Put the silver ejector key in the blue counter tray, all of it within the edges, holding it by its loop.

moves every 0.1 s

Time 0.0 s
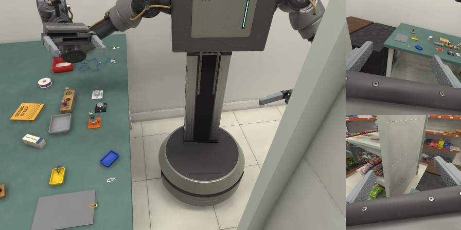C544 R442585392557507418422473443110e396632484 L567626374404507471472504596110e663650441

hold
R500498500 L500498500
R500492500e500492500 L500492500e500492500
R500484500e500484500 L500484500e500484501
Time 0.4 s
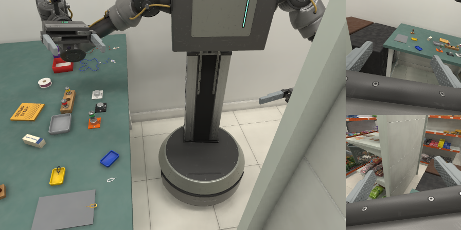C544 R442583392557507418422473443110e396630483 L567624374404507471472504596110e663649441

R500477500e500477500 L501477500e500477500
R500472501e498473499 L500473501e501475498
R500472500e498473499 L500472500e501475498
R500474500e499475499 L500474500e500476499
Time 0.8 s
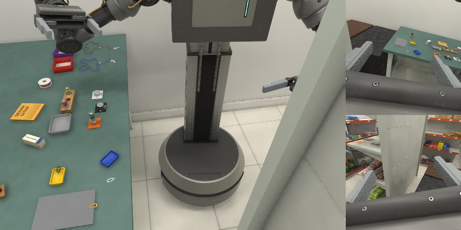C544 R442574392557507418422473443110e396620483 L567615374404507471471504596110e663639440

R500477500e500477500 L500477500e500477500
R500477500e500477500 L500477500e500477500
R500479500e500479500 L500479500e500478500
R500479500e501479500 L501479500e500479500
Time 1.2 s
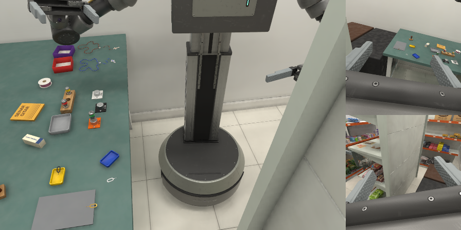C544 R442563392557507418422473443110e396611483 L567604374404507471472504596110e663630440

R500480500e501480500 L500480500e500479501
R501484500e503483502 L500484500e499481503
R501491501e503490502 L500491500e499487503
R500497501
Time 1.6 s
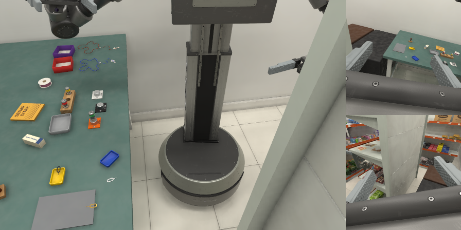C544 R442558393557507418422473443110e396604484 L567599374404507471472504596110e663622441

hold
hold
L500499500
hold
R501504499500499501460
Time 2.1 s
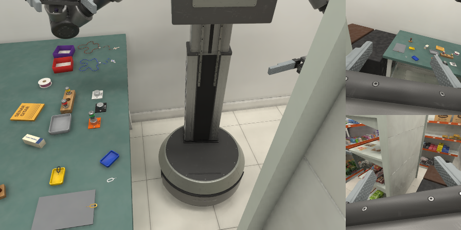C544 R442558392557507418422473443110e397604484 L567599374404507471472504596110e663622441

R501518494502495503460
R502534488504490506460
R502547483506486509500
R503553482507485510460
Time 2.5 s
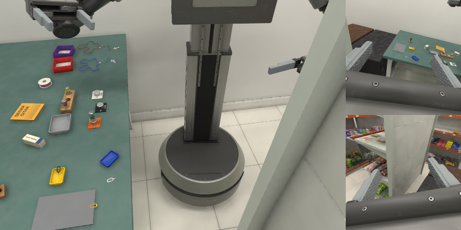C544 R442570388566515426432470433081e396603483 L567599374404507471471504596110e663622441

R503556482507485510460
R504556482507484511460
R504555482506484511465
R503555483506485511500
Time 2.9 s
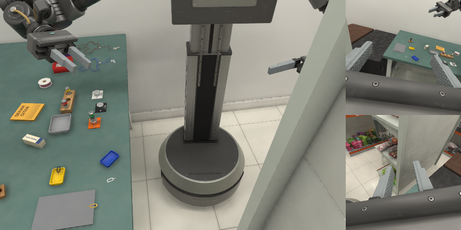C544 R444593381577532445454469417030e391594477 L567599374404507471471504596110e663622441

R503553484506486510500e492473468
R502550485506486509500e499482461
R502551485506486510500e507493453
R502551485506486510500e514501448
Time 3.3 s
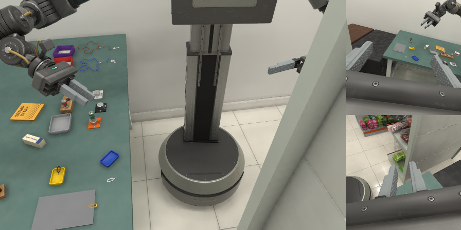C544 R445614374582546465476472407024e390586462 L567599374405507471471504596110e663622441

R503543488506488509500e515502454
R503532492505491507500e512499465
R503523495503494505500e507495475
R503521495502494504500e504485479
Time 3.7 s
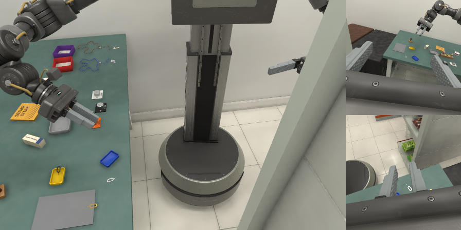C544 R446629370581555480491477403024e395586446 L567599374404507471471504596110e663622441

R502521494502494505500e502476480
R501522494503494505500e502470477
R501524495503494505500e505474476
R501526495503494505500e509477474
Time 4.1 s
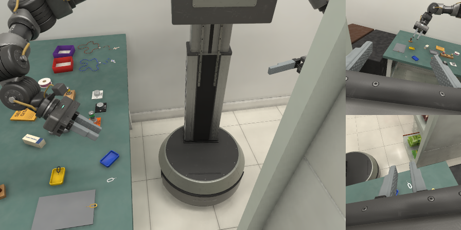C544 R446638367579560489502480402024e397576437 L567599374405507471471504596110e663622441

R501526496503493505500e514482473
R501527495503493505500e517485469
R502535494504491507500e526490461
R503546492506488509500e542497451
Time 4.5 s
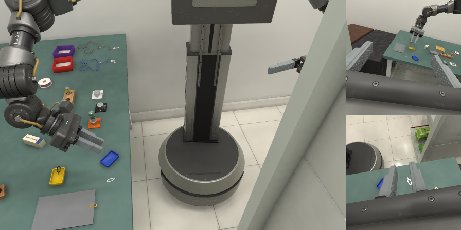C544 R447649365575566500513484402024e404570423 L567599375404507471472504596110e663622441

R504554491506486510500e554511446
R504558491506485511500e565526450
R504552494506486510500e562534463
R504541498504489508500
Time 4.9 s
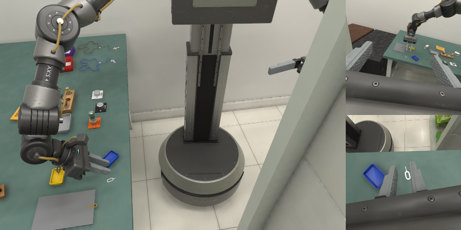C544 R448670361564574520534496406024e428578403 L567599374404507471471504596110e663622441

R503526501503493505500
R501513502
R500504502
hold
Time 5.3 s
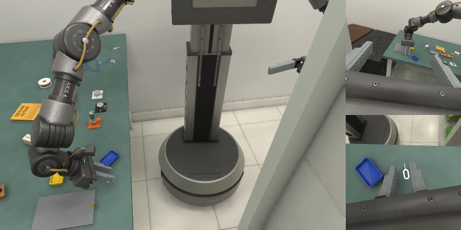C544 R449677361559576526540500409024e436585401 L567599374404507471472504596110e663622441

hold
R501506499500501500495
R502511499
R502512500e504511503
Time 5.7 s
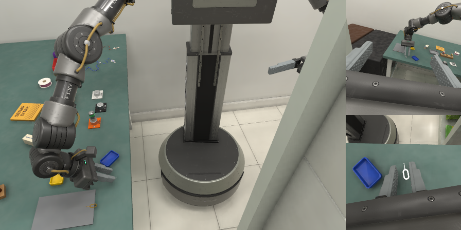C544 R449679361559576526540500408019e437588401 L567599374404507471471504596110e663622441

R501509500
R500506501
R500504500
hold
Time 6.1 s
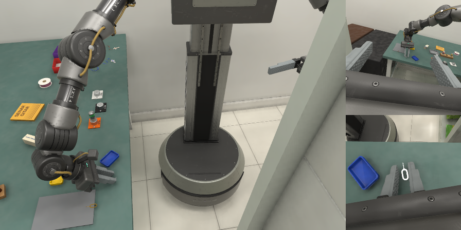C544 R450682361560576526540500408018e438590402 L567599374404507471472504596110e663622441

hold
hold
R499502500500500501493
hold
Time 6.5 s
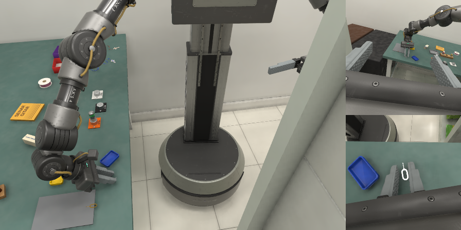C544 R450682361559576526540500408016e438591402 L567599375404507471472504596110e663622441

hold
R499502500500500500500
R500502500500501500500
R500503501500504500500
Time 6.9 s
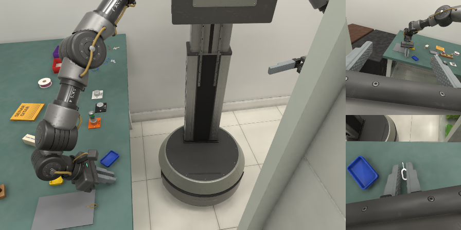C544 R450682361559576526540500408012e438591402 L567599374404507471472504596110e663622441

R499503502500509500500
R498503504500514500500
R498503505500518500500
R498503505500520500500
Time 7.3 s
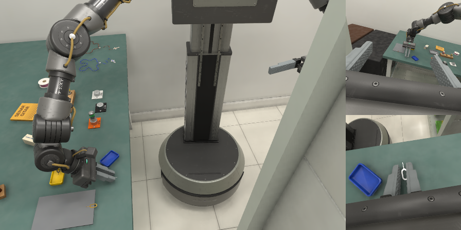C544 R449682362563576512519500402012e429586406 L567599375404507471472504596110e663622441

R498503505500521500500
R499503505500521499500
R499503505500521499500
R499503505500521500500
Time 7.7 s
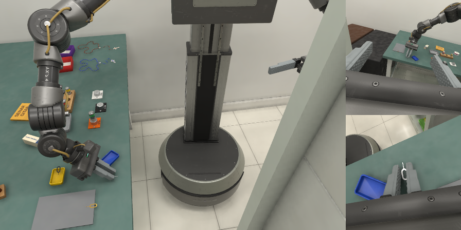C544 R449682363565576496494500400012e414584417 L567599375404507471472504596110e663622441

R500503505500521500500
R500503505500521500500
R500503505500521499500
R501503505500520499500
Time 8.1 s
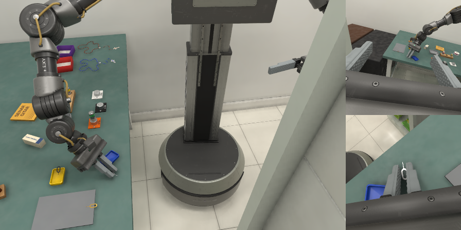C544 R450682365561575475463500407012e404584429 L567599375404507471472504596110e663622441

R501503505500520500500
R502503504500521500500
R501503504500520500500
R501503503500513500500
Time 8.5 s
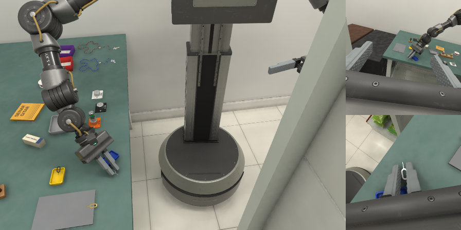C544 R450682367554575461441500419012e399586438 L567599375404507471472504596110e663622441

hold
hold
hold
hold
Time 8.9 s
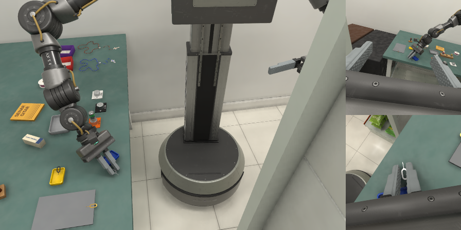C544 R451682367552574458438500422012e398586439 L567599374404507471472504596110e663622441

R500503502501504501500
R500503502501509500500
R501503503500514500500
R502503504500518500500
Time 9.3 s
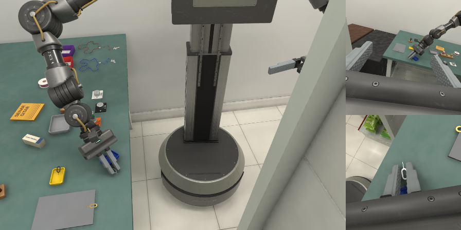C544 R451682367546574451427500432012e397587441 L567599374404507471472504596110e663622441

R503503504500520500500
R503503503500521500500
R503503503500521500500
R504503503500521500500
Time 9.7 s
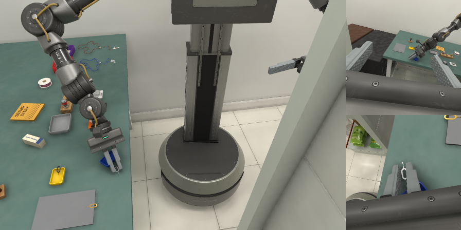C544 R452682368530574440411500455012e397589445 L567599375404507471472504596110e663622441

R504503503500520500500
R504503502499520500500
R504503502499520500500
R504503502499520500500
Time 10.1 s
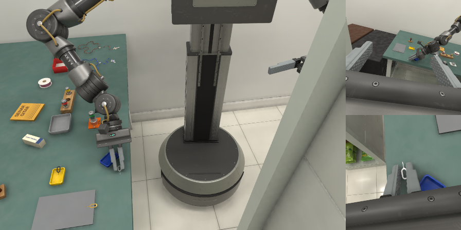C544 R454681369513572432402500482012e399594446 L567599375404507471472504596110e663622441

R504503501499521500500
R505503501498521500500
R504503501498521500500e515519491
R504503500499520500500
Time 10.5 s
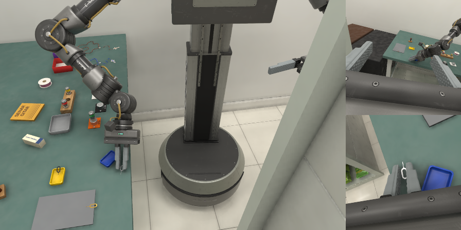C544 R455681369493570429401501510012e403601444 L567599375404507471472504596110e663622441

R505503499499520501500
R505503499499521501500
R504503499499521501500
R504503499499521501500
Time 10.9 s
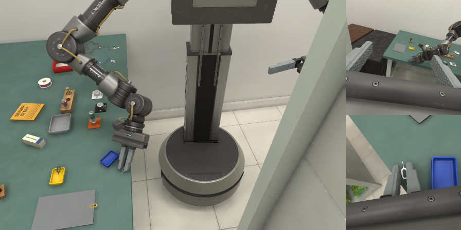C544 R457681369472568432408500538012e411608439 L567599375404507471472504596110e663622441

R504503499499520501500
R504503498499520501500
R503503498499521501500
R504503499499521501500
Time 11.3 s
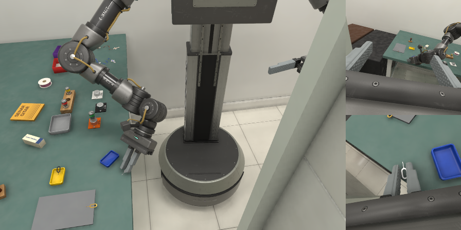C544 R458681368453566441422500563012e421613430 L567599375404507471471504596110e663622441

R503503498499520502500
R503503497499520502500
R502503497500521501500
R503503498500521500500
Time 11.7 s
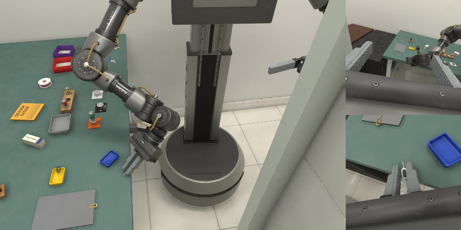C544 R460681367437564456443500582012e432617425 L567599375404507471471504596110e663622441

R502503497500521499500
R502503496501520499500
R501503496501520500500
R501503496501520500500
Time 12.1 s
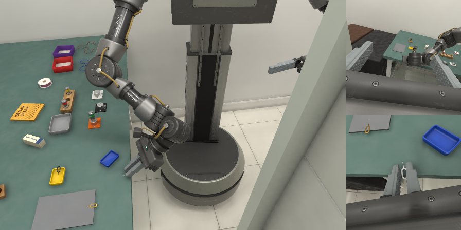C544 R460681365427564476469500595012e443622422 L567599375404507471471504596110e663622441

R501502497500518500500e527505492
R500502498500515499500
R500502498500509499500
hold
